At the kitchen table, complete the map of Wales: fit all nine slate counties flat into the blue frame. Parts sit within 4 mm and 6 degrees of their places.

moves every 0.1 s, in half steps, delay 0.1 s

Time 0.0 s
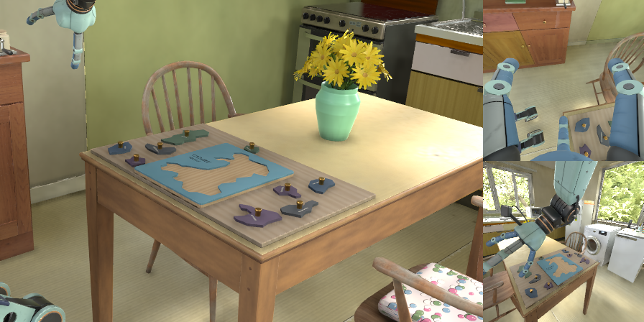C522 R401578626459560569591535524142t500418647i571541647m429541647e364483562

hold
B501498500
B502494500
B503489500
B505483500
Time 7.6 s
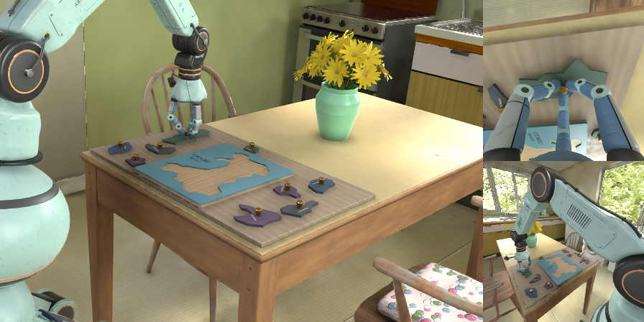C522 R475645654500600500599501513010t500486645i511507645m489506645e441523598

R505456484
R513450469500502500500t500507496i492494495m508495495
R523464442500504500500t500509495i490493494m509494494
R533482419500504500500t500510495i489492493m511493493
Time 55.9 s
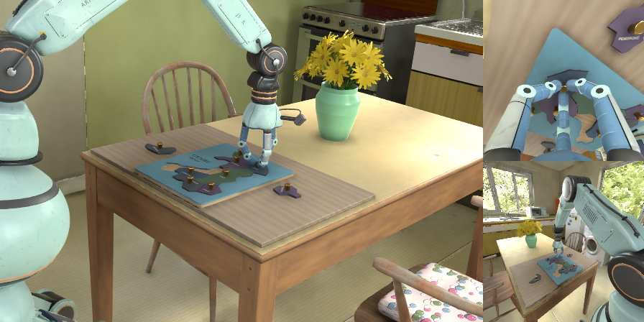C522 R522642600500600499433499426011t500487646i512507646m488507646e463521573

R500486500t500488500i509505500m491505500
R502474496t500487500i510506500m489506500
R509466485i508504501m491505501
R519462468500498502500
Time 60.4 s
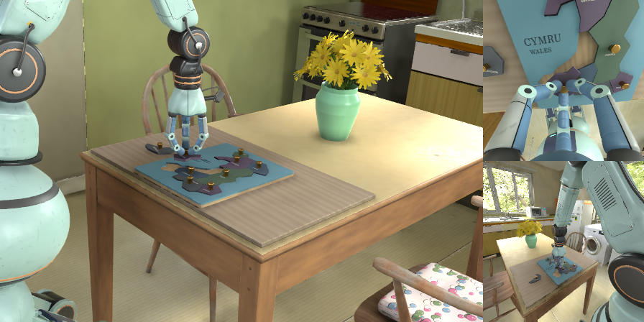C522 R474635593500600499518499402009t500489646i511507646m489506646e437498569

R481526506500492500500
R494520501
R500512500
hold
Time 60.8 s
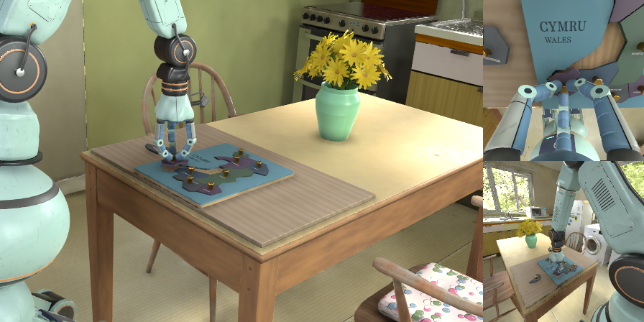C522 R470640595500600499523499403009t500489646i511507646m489506646e438500571

R500502500m515493491
hold
hold
hold
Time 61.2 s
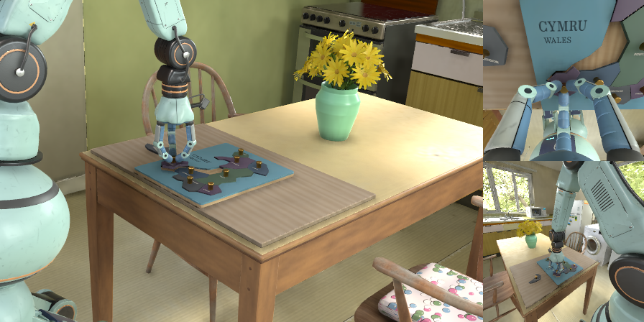C522 R470640595500600499523499403009t500489646i511506646m489507646e439500571

hold
R500504500
R500506500
R500508500
R500508500500502500500
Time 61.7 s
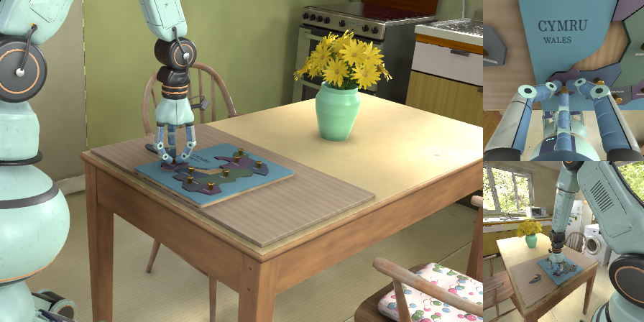C522 R470641595500600499523499403009t500489646i511506646m489507646e439501572

R500508500
R500506500
hold
hold
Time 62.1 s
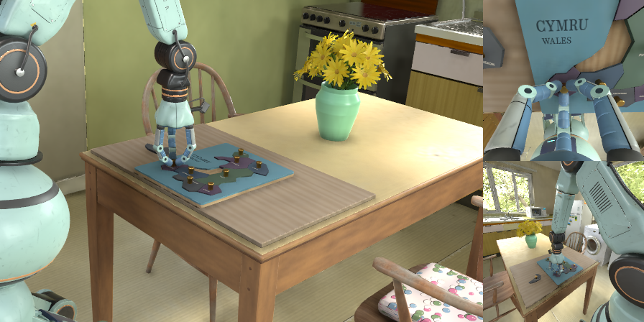C522 R470643595500600499522499402009t500489646i511506646m490507646e440501573

R500500500t500506497i492496496m508496496
R500498500t500501500i499500500m501500500
R500496500t500498500i502501500m498501500
R500494500t500496500i503502500m496502500
R500484500t500488500i509505500m491505500
R498474502t500486500i511506500m489506500
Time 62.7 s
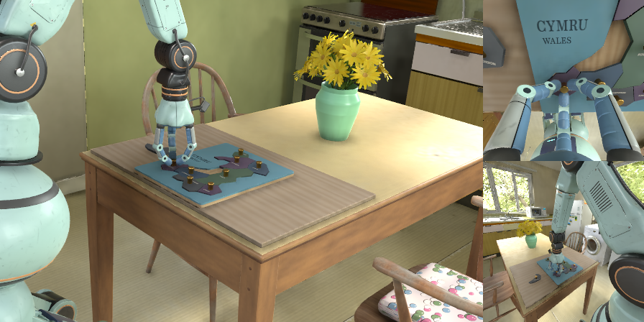C522 R470641595500600499522499402015t500486646i514508646m487508646e439500572

R495466512500498500500t500490500i508505500m492504500
R490462525i504502500
R482472549500496500500
R476486570500494500500
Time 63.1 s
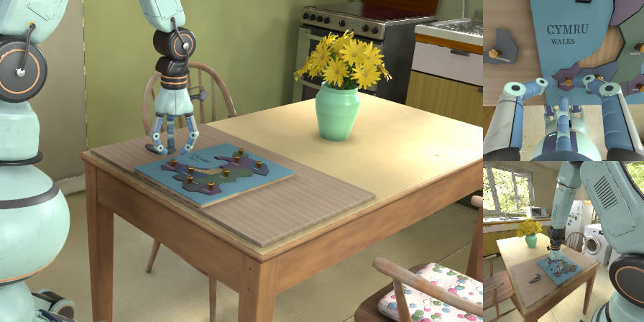C522 R469634599500600499523499403036t500474646i523513646m478513646e434497570

R473496580500494502500
R473502580500494502500
R471510578502494500500
R471520572502496500500
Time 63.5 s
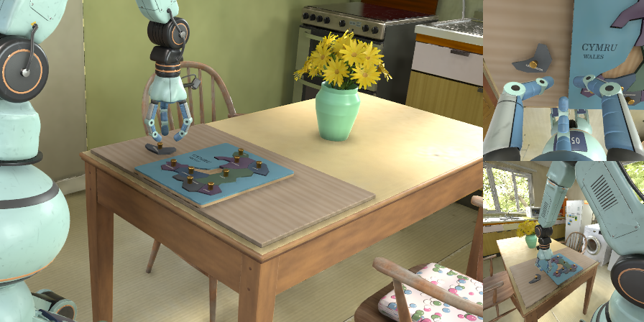C522 R463634616500600499528499404036t500474646i523513646m478513646e432500578

R481524553502496500500
R489524533
R495516514
R498508504
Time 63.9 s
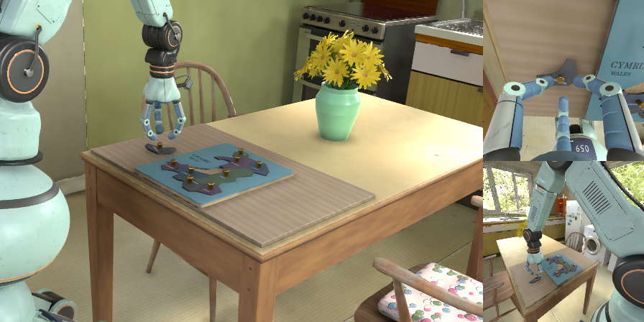C522 R459639626500600499530499405036t500474646i523513646m478513646e433505584

R500502500
hold
hold
R500512498t500511500i491495500m509495500
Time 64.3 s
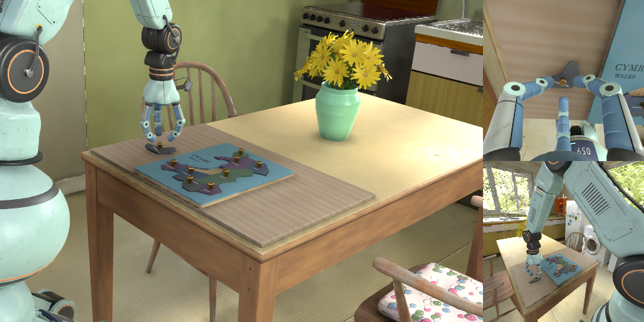C522 R459639626500600500530500405036t500474646i523513646m478513646e433505584

R500522498
R500524500t500512500i490494500m509494500
R500520500t500501500i497498500m502498500
R500514500t500504498i494497497m505497497
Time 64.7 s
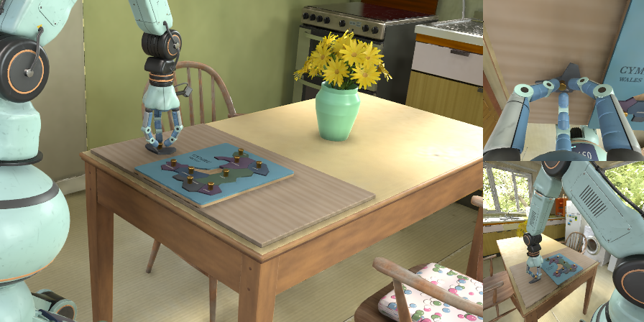C522 R459644626500600500530500405015t500486647i514508646m486508646e434507586

Rt500509496i489494494m511494494
R500502500t500514494i484491491m516491491
hold
Ri487492493m513492493
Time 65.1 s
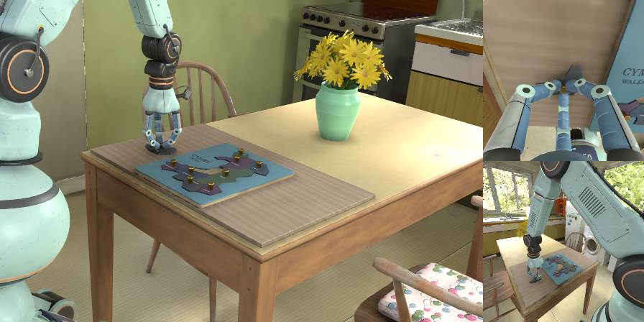C522 R459645626500600500530500405009t500488646i510506645m489506645e435508587

hold
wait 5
R500488500
R502470498
R509456491500498500500
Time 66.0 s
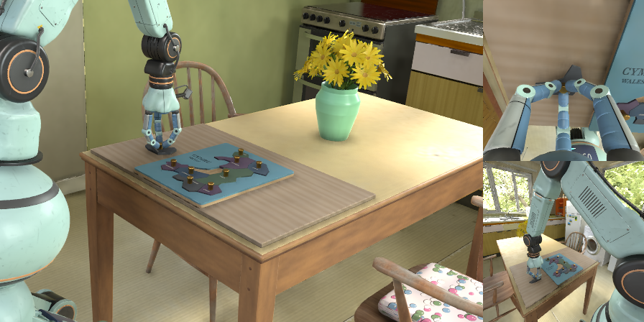C522 R459643626500600500530500405009t500488646i510506645m489506645e434506585

R520452478500494500500
R538464459500488500500
R553482445500484500500
R562494435498482500500
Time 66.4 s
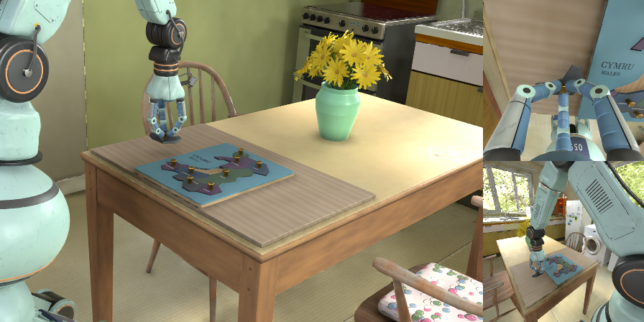C522 R465634619500600500536500407009t500488646i510506645m489506645e434501577

R564498434498482500500
R564500434500482500500
R564500434500482500500
R562502435500482498500
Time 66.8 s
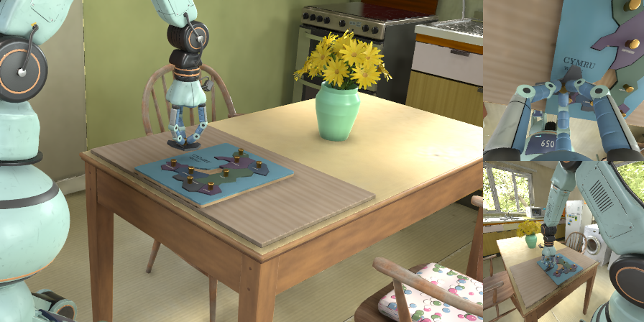C522 R479634605499600500549501413009t500488646i510506645m489506645e440501572

R558506439500484498500
R542516454498488500500
R527524472498492500500
R513524487
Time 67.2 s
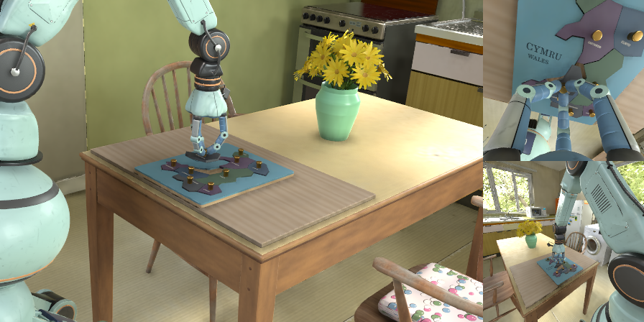C522 R490636593499600500558501418009t500488646i510506645m489506645e446503569

R504520496500498498500
R500512500
R500506500
hold
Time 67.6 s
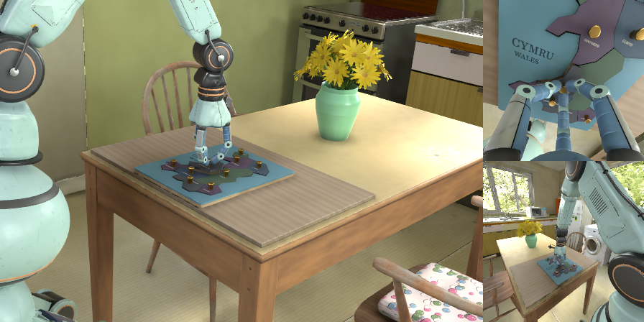C522 R491640592500600500559501419009t500488646i510506645m489506645e448505570

hold
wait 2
R500504500
R500508500
R500508500
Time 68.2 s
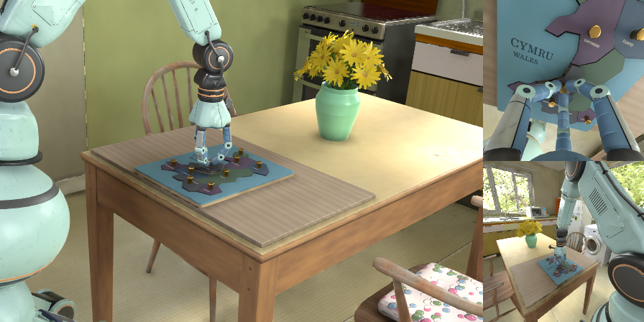C522 R491641592500600500559500419009t500488646i510506645m489506645e449505570

R498508500
R500508500
R500506500
hold
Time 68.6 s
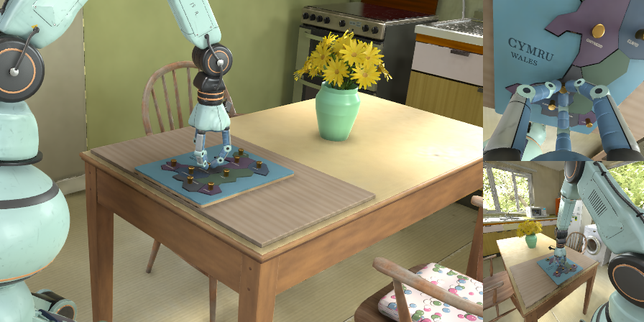C522 R491643592500600500559501419009t500488646i510506645m489506645e450506571

hold
R500500500t500506497i494496496m507496496
R500498500t500501500i499500500m501500500
R500496500t500498500i502501500m498501500
R500494500t500496500i503502500m496502500
R500482500t500488500i510505500m490505500
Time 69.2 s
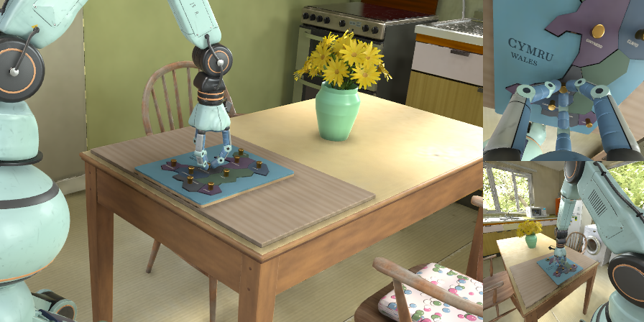C522 R491642592500600500559500419012t500486646i512507646m487507646e449506570

R500466500t500476500i521512501m480512501
R505446494t500480500i519510501m483510501
R513432489500502500500t500487500
R532430477500508498500
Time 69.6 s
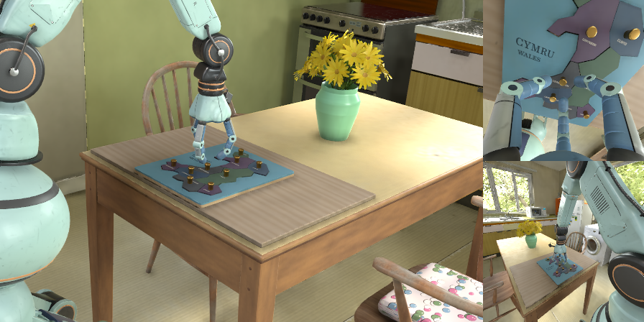C522 R492633591500600501559500419053t500464646i529517646m471517646e444500566

R552438462500512496500
R563446451503516494500i501501500
R567448446503518488500
R567448446506518482500
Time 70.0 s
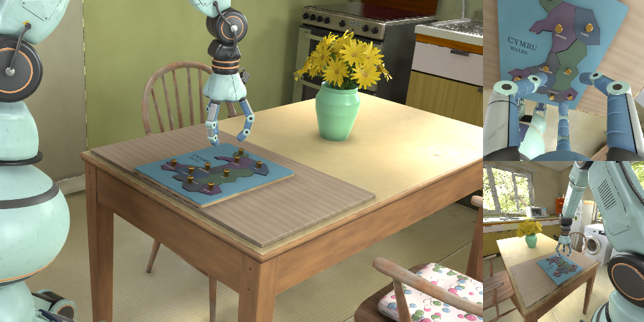C522 R503620583504600502550500414059t500462646i533518646m468518646e441496559

R569448446506518478500
R567450446508516475500
R565452446511516471500
R561454449513516467500
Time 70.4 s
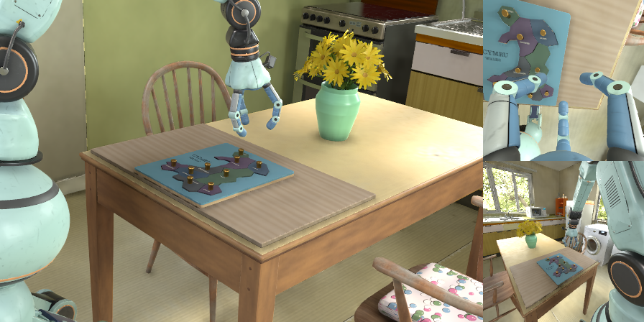C522 R519609571521597507539498408059t500462646i533519646m468518646e438492553

R554458455511514467500
R537472469508510477500
R520486484505506488500
R509494495501502494500
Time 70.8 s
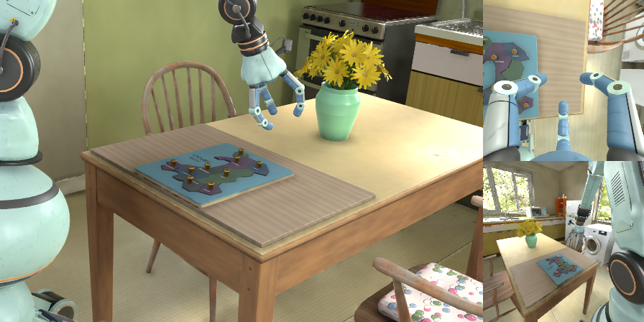C522 R529601563540591511529499404059t500462646i533519646m468518646e435490550

R502498498
hold
hold
hold
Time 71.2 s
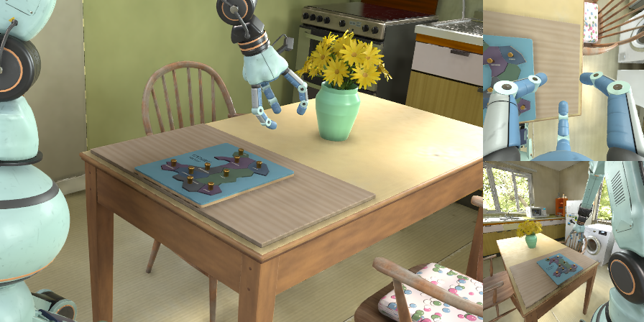C522 R530600562542590511529498404059t500462646i533519646m468518646e435490550

hold
hold
R500500502
hold
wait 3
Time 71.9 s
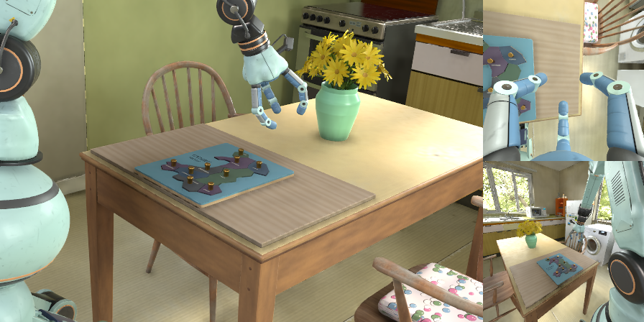C522 R530600563542590511529498404059t500462646i533519646m468518646e435490550

hold
hold
hold
hold
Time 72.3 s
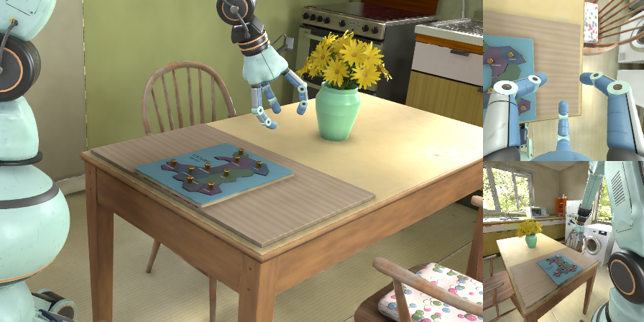C522 R530600563542590511529498404059t500462646i533519646m468518646e435490550

hold
hold
hold
hold
